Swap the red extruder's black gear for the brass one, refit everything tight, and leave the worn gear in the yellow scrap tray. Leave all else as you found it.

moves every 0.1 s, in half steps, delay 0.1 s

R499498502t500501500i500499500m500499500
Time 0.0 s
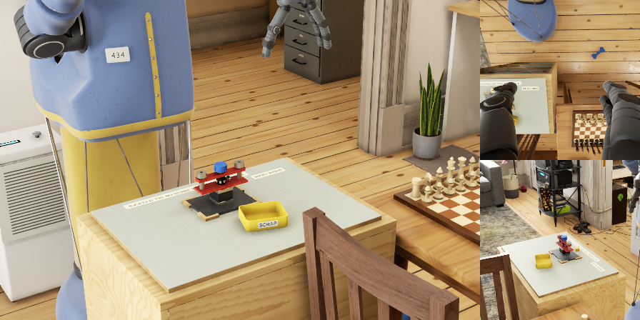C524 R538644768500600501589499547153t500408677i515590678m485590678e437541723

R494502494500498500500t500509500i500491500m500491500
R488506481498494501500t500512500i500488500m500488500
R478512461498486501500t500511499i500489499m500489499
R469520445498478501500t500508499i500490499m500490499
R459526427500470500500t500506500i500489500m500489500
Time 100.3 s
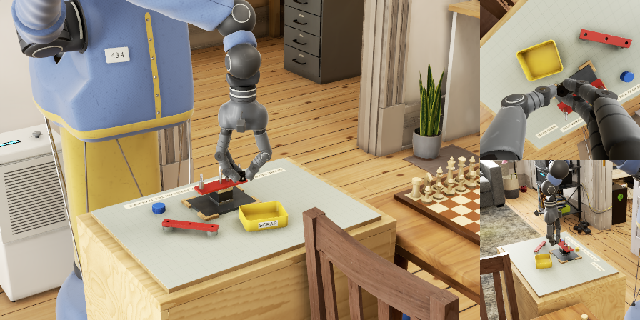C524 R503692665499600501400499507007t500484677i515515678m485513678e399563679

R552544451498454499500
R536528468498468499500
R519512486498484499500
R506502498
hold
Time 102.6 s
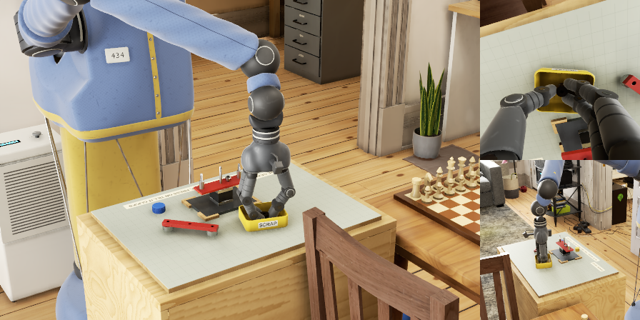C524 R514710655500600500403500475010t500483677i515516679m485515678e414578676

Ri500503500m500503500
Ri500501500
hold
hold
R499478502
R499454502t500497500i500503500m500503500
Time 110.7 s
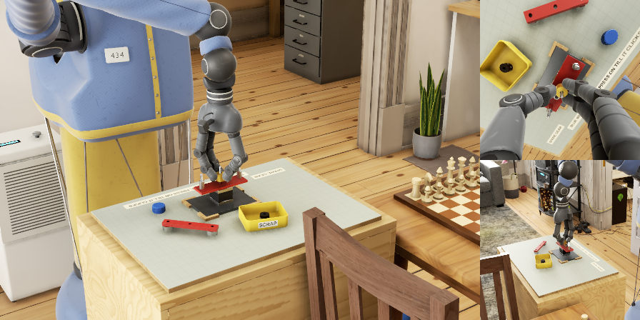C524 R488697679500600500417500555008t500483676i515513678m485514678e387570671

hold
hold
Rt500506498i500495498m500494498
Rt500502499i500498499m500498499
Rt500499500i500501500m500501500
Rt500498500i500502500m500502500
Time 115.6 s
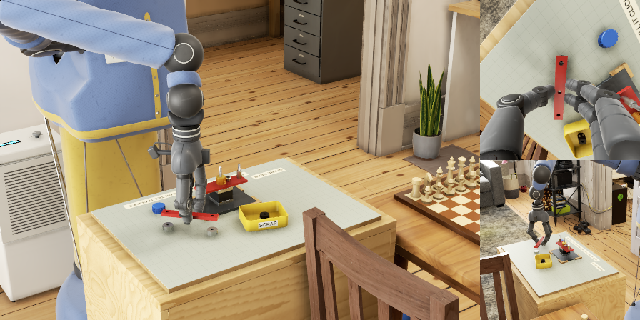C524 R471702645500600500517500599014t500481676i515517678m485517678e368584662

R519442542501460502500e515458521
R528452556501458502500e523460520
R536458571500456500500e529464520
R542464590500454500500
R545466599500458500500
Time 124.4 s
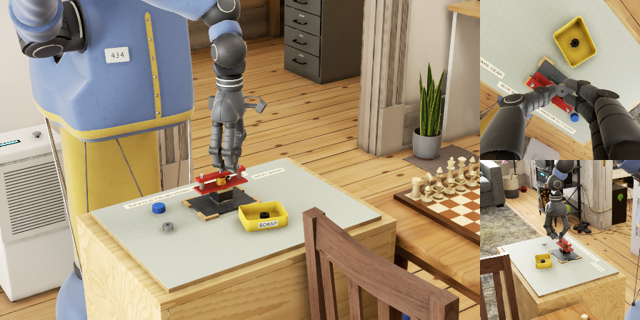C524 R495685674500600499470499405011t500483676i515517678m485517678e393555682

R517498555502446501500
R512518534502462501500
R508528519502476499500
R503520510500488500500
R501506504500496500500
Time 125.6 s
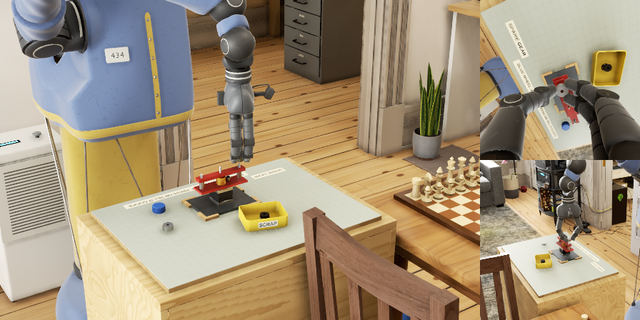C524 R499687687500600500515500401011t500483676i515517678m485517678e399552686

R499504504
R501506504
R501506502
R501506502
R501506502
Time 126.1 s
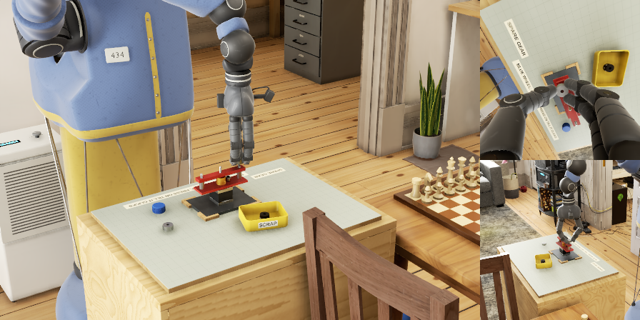C524 R499688687500600500515500401011t500483676i515517678m485517678e399552686

R501506502
R501504502
hold
hold
R501498504500540500500
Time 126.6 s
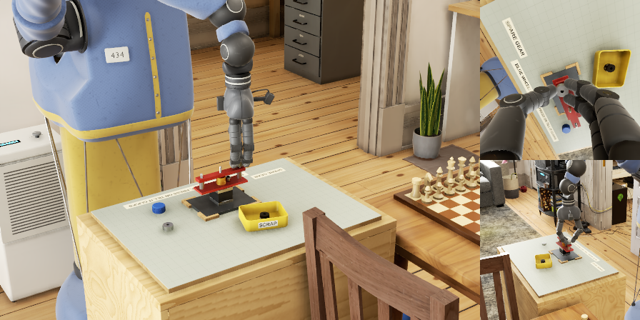C524 R499690687500600500515500401011t500483676i515516678m485517678e400553686

R503498503500582500500
R503498503500600500500
R502498501500602500500e496534474
R502498501500602500500
R501498502498602499500
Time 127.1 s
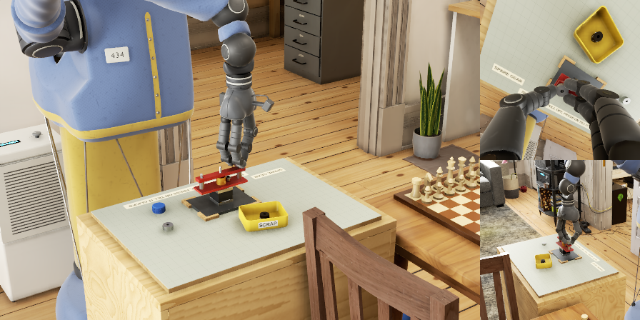C524 R499690687500600501451501413011t500483676i515516678m485517678e398559681

R501498502498600501500
R501498502500600500500e498532480
R501498502500600500500
R499498502500602500500
R499498502500602500500e499532482
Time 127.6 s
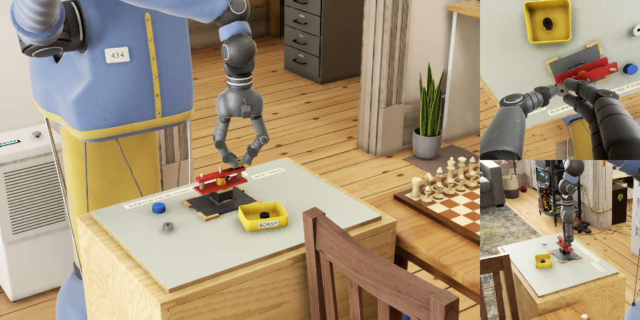C524 R500690686500600500400500497011t500483676i515516678m485516678e397567675

R499498502498602501500
R499498502498600501500
R499498502500600500500
R499498502500600500500e497528484
R499498504500602500500
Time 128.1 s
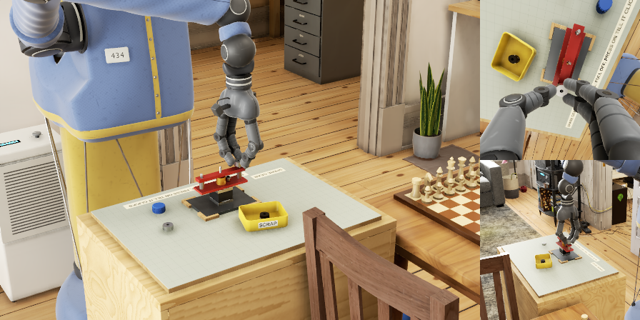C524 R499690686500600500438500579011t500482676i515515678m485516678e395575670

R499498504500600500500
R499498504500598500500e496526487
R499498504500596500500
R500498506498596501500
R499498504500596500500e499524490
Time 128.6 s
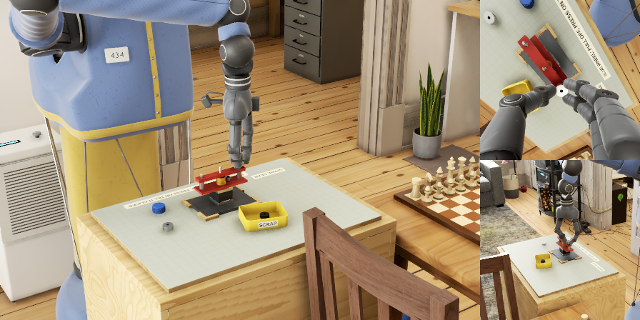C524 R498690685500600500525500597011t500482677i515515678m485516678e394581667

R500498506500592500500e501492504
R500498506500590500500e500486506
R500496506498590501500
R499498504499590498500
R502498506499588498500e497506497
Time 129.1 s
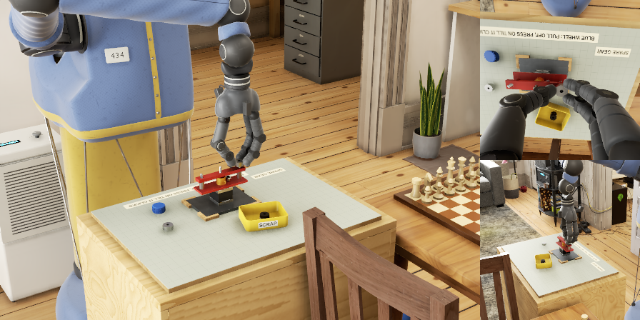C524 R498690686500600500589500545011t500482677i515515678m485516678e394582667

R502496506500588500500e500484506
R502496506500590500500e503494503
R502498506500590500500t500505498i500497499m500497499
R501498504499592498500t500501500i500499500m500499500e496524489
R503498503499592498500t500499500i500501500m500501500
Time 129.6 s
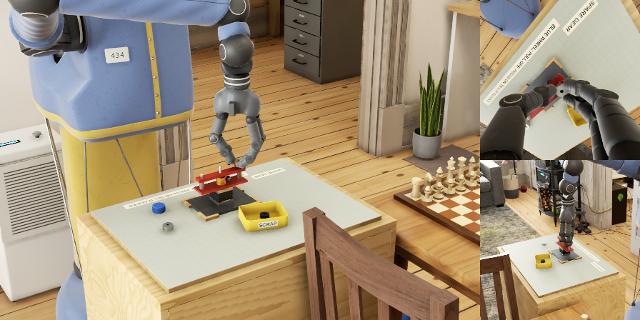C524 R498690686500600500594500465011t500482677i515515678m485516678e394583666

R501498504500562500500t500497500i500503500m500503500
R501498504500524500500t500497500i500504500m500504500
Rt500495500i500506500m500505500
Ri500505500
hold
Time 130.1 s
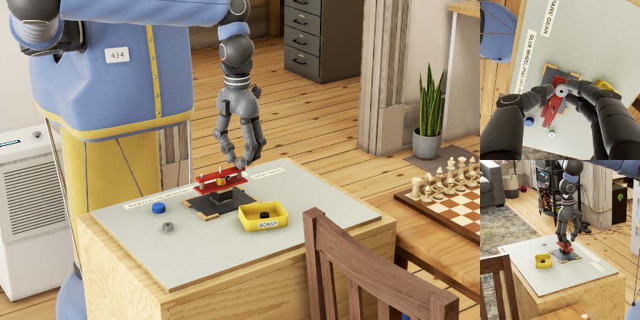C524 R498690687500600500575500434022t500477677i515520678m485521678e394586665

hold
R501498502500460500500
R500498500501420502500e500484506
R500498500501404502500
R500498500500404500500e501478510
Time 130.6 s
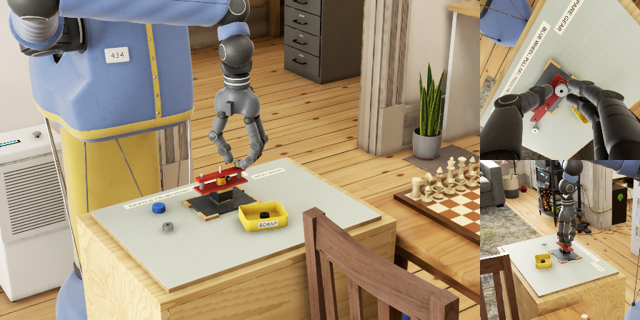C524 R498690686500600500594500466025t500476677i515523678m485523678e394584666

R500498500500404500500
R500496500500402500500
R502498501500402500500e503480510
R502498501500404500500
R502496501500404500500e504476513
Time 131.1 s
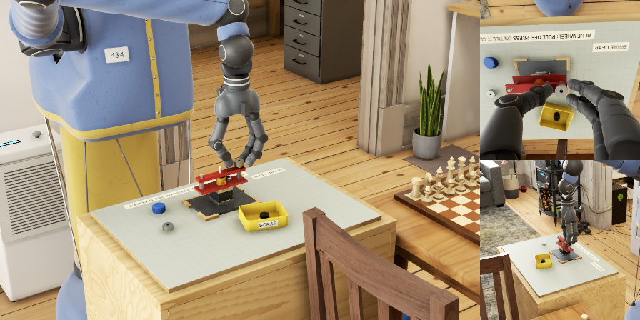C524 R498690686500600500585500552025t500475677i515523678m485523678e394578669

R502498501500402500500
R502496501500402500500
R501498502501400502500e507476515
R502498501500400500500
R505496503498400501500e508472519
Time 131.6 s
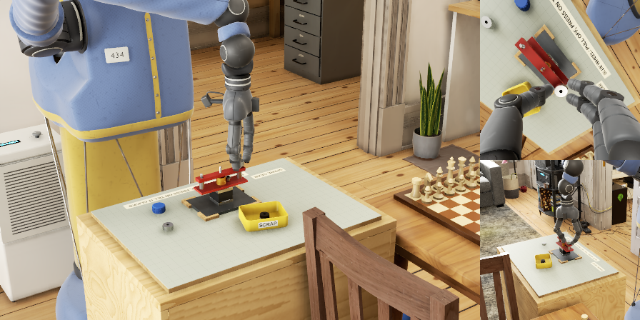C524 R499690686500600501511499599025t500475677i515523678m485523678e395571672

R503498503500400500500
R503498503500398500500e508472519
R501498504500398500500
R502496506500400500500
R502498506500400500500e511474522
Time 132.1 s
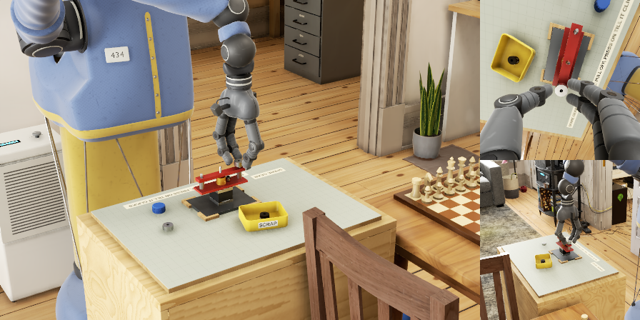C524 R499690686500600500427500568025t500475677i515523678m485523678e397563678

R502498506500400500500
R502496506500400500500
R499498504501398502500e511472524
R501498504500400500500
R499498504500400500500
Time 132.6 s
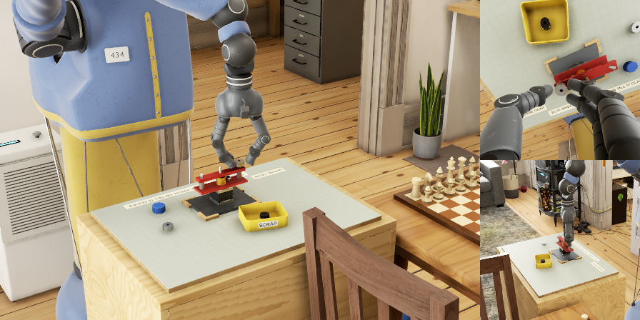C524 R499690687500600500402500481025t500475677i515523678m485523678e400555684

R499496502500400500500e511472530
R499496504500400500500
R499496504500398500500
R497498503501398502500t500505500i500496500m500496500
R499498502501398502500t500506500i500495500m500495500e516472533
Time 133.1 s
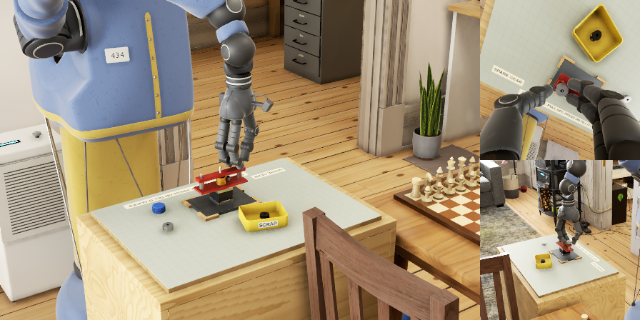C524 R499690687500600500457500410025t500476677i515523678m485523678e402547692

R499498502500400500500t500506500i500495500m500495500
R499496502500430500500t500506500i500495500m500495500
R499498502500470500500t500501500i500495500m500495500
R501498502t500502500i500499500m500499500
Rt500504498i500498499m500498499
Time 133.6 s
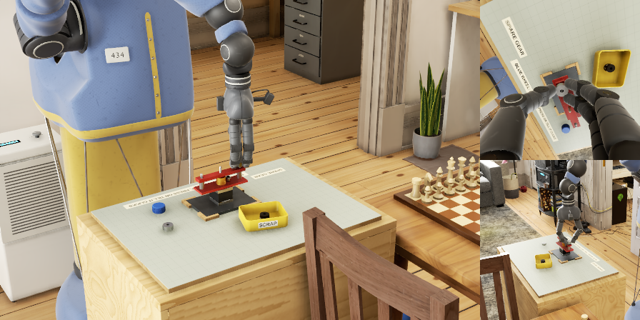C524 R499690687500600500516500401013t500481677i515517679m485517679e405541699

R501498504500504500500t500508497i500496498m500496498
R501498504500536500500t500510496i500494498m500495498
R503498503500576500500i500494498e494524473
R502498501500598500500m500494498
R502498501500602500500
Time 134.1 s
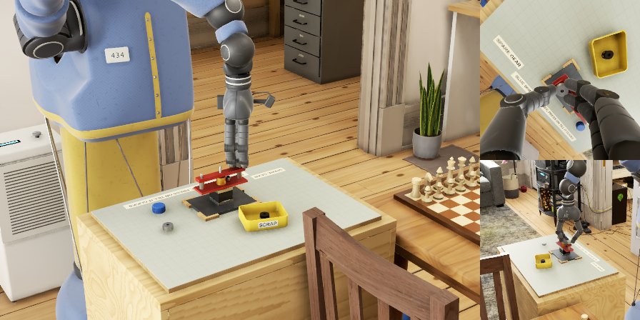C524 R499690687500600500479500402011t500483677i515517678m485517678e404543697

R502498501498602501500
R502498501498602501500e493532469
R502496501498602499500
R500496500499602498500
R500498500500600500500e493534469
